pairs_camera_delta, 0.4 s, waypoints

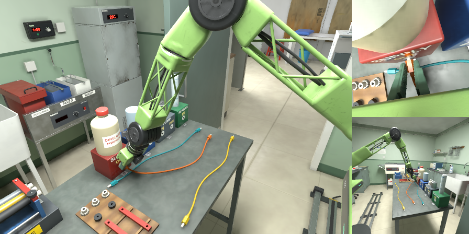R -217 208 907, -45 65 61, 57 -32 76, 17. Base. Camera 662, -2 -87 -49

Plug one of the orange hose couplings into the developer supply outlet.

position x=-14 y=-5 z=+9 rotation rx=+0.6 ry=-0.3 rz=+0.9 grip=-17 | base forward=+0 left=+0 turn_left=+0.0
